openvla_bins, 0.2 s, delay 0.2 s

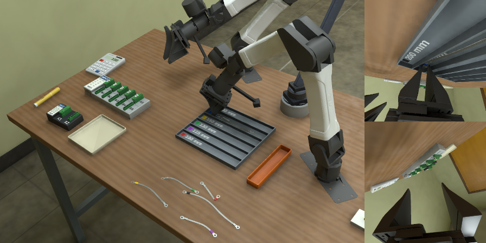R -50 -229 1479, -81 58 -3, 26 33 -91, 75. L 113 -32 1374, -48 55 68, -29 63 -72, 13. Camera 878, -8 -77 -64

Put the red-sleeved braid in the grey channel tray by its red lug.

128 128 128 128 128 128 255 128 116 107 126 122 123 45
